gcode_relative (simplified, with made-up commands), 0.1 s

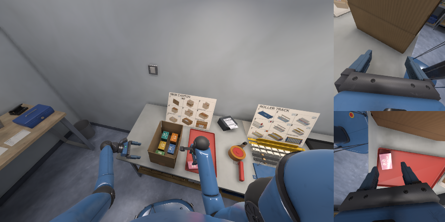R 365 -233 138, 6 0 -100, 100 -7 6, 63. L 507 131 76, -3 -85 -53, -100 3 0, 94. Base. Camera 109 -14 882, 69 -12 -72, -17 -99 0

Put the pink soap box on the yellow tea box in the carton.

T1 G91 G1 X-2.8 Y-1.8 Z-9.4 A0.0 B0.5 C-1.6 S62.7
